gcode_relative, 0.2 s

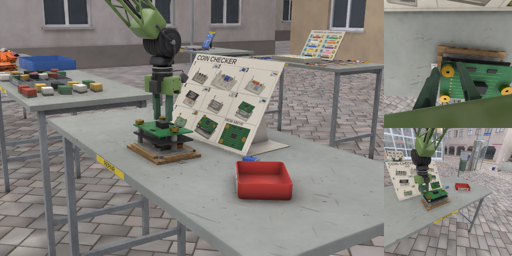R 909 154 930, 0 0 -100, 35 -94 0, 37. Base. Camera 264 -1069 1245, 51 83 -24, 85 -52 0

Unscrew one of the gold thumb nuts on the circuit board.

G91 G1 X0.0 Y0.0 Z0.0 A0.0 B0.0 C0.0 S14.2
